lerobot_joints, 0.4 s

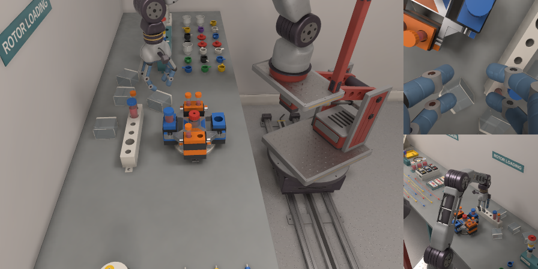R joints 0 29 94 1 57 -3, 872 1 201, -1 1 -100, 100 4 -1, 34, tips 18 -25 146, 18 25 147, -18 25 146, -18 -25 147. Torso joints 376. Base. Camera 1157 858 785, -34 -65 -68, -89 46 0
{"j1.pos": 0.1, "j2.pos": 29.4, "j3.pos": 93.9, "j4.pos": 0.7, "j5.pos": 57.0, "j6.pos": -2.9, "grip.pos": 27, "thumb_x.pos": 18.3, "thumb_y.pos": -25.0, "thumb_z.pos": 146.3, "index_x.pos": 18.4, "index_y.pos": 24.8, "index_z.pos": 146.6, "middle_x.pos": -18.4, "middle_y.pos": 25.0, "middle_z.pos": 146.5, "ring_x.pos": -18.4, "ring_y.pos": -25.0, "ring_z.pos": 146.7, "t1.pos": 376.0, "forward.pos": 0.0, "left.pos": 0.0, "turn_left.pos": 0.0}

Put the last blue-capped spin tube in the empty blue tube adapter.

{"j1.pos": 3.9, "j2.pos": 39.9, "j3.pos": 77.3, "j4.pos": 0.1, "j5.pos": 63.2, "j6.pos": 3.8, "grip.pos": 27, "thumb_x.pos": 18.3, "thumb_y.pos": -25.1, "thumb_z.pos": 146.3, "index_x.pos": 18.4, "index_y.pos": 25.5, "index_z.pos": 146.6, "middle_x.pos": -18.4, "middle_y.pos": 25.1, "middle_z.pos": 146.2, "ring_x.pos": -18.4, "ring_y.pos": -25.3, "ring_z.pos": 146.1, "t1.pos": 376.0, "forward.pos": 0.0, "left.pos": 0.0, "turn_left.pos": 0.0}
